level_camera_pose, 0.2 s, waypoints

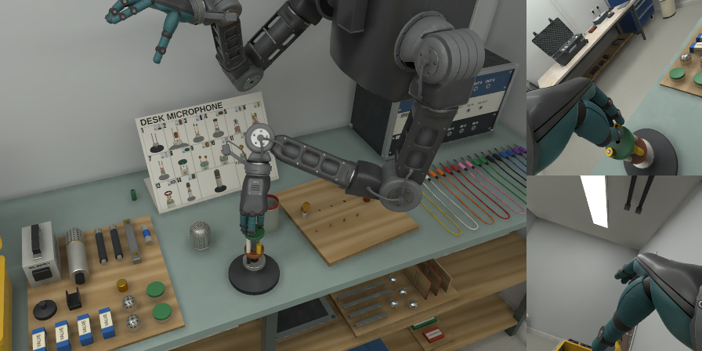R -251 380 926, -57 57 -59, -59 -79 -19, 96, tips 15 -12 123, 21 106 124, 4 106 125, -13 107 122. L -20 819 828, -1 100 0, 6 0 100, 2, tips 15 -37 124, 24 -54 126, 6 -54 124, -11 -43 56. Base. Camera 1009, 1 62 78, 100 -2 0
R437595482443557441441421481096t500500500i500500500m500500500r500500500 L495705457499600500506500600002t500500500i500500500m500500500r500500500 B500500500

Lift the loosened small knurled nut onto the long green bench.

L495699458499600500508500600000t503492498i497508497m500502500
